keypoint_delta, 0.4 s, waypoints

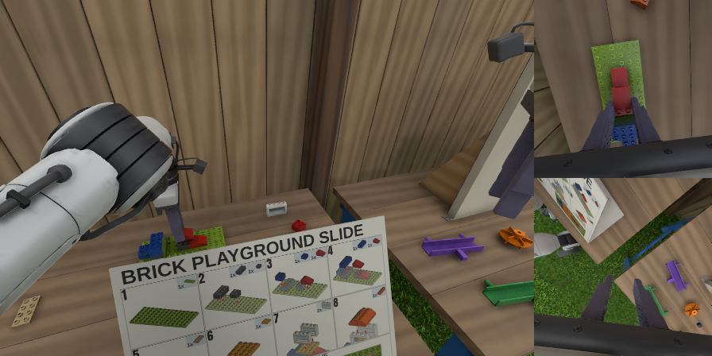R 346 229 287, 0 100 0, 50 0 86, 38. L -232 489 474, 0 100 0, 29 0 -96, 30. Base. Camera 552, 0 56 83, 100 0 0

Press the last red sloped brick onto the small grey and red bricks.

R500500500 L500508499497500511503500491
